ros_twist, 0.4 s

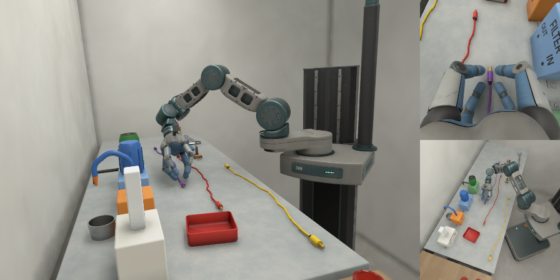R 454 -353 48, 39 56 -73, 29 -83 -48, 36, tips 0 -27 158, 28 0 157, 0 28 157, -28 0 157. Base. Camera 1236 365 391, -79 -58 -21, -58 81 -6

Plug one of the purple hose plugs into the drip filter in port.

twist: {linear: {x: -0.001, y: -0.003, z: -0.054}, angular: {x: 0.00, y: 0.00, z: 0.00}}
gripper: {position: 0.024}
thumb: {thumb_x: 0.000, thumb_y: 0.019, thumb_z: 0.000}
index: {index_x: -0.015, index_y: 0.000, index_z: -0.002}
middle: {middle_x: 0.000, middle_y: -0.015, middle_z: -0.002}
ring: {ring_x: 0.015, ring_y: 0.000, ring_z: -0.002}
cmd_vel: {linear: {x: 0.000, y: 0.000}, angular: {z: 0.000}}
